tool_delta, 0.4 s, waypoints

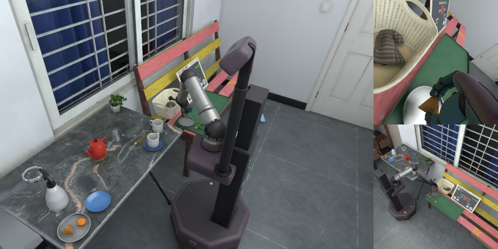R 63 1193 1645, 0 100 0, 47 0 88, 29, tips 15 19 124, 24 65 125, 6 61 126, -10 41 59, -22 40 53. Base. Camera 1771, 4 62 79, 100 -7 0

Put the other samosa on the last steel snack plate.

R500497522500500500485t500507499i499496499m500497498r500500500l500499501
